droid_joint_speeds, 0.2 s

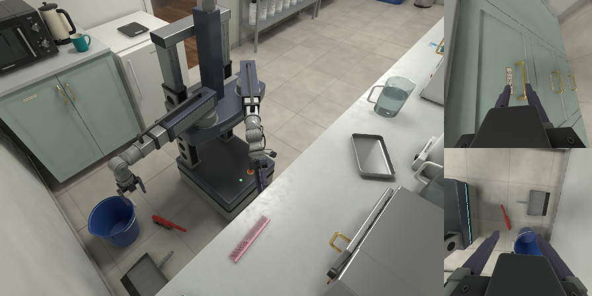R joints 84 50 50 0 -90 -84, 101 -668 37, 0 0 -100, 0 -100 0, 80. L joints -45 34 50 -12 -37 -51, 545 -289 135, 65 -48 -59, -67 0 -74, 32. Torso joints 420. Camera 866 -786 1072, -50 44 -75, 70 71 -5

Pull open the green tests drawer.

[-0.01, 0.000, 0.000, 0.00, 0.00, 0.01, 0.00, 0.02, 0.040, 0.040, 0.07, -0.31, 0.08, 0.60, 0.000]
